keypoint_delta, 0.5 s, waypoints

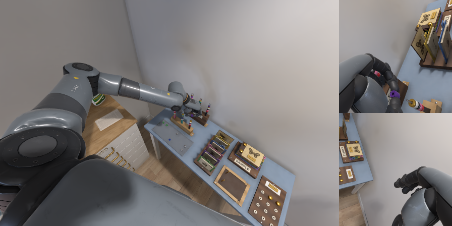R 708 197 -139, 1 96 -28, 13 28 95, 96, tips 17 -13 122, 29 106 123, 6 107 125, -18 107 121. L 134 574 414, 0 100 1, -99 0 -13, 0, tips 17 -33 107, 25 -56 108, 6 -44 66, -13 -41 59. Base. Head 22 53. Camera 1559, 0 80 60, 100 0 0

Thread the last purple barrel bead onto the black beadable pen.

R499500499501500502501499502t500500500i500500500m500500500r500500500 L495516493505499501496499499t501497499i500503498m500500500r500500500 B500500500 E500500
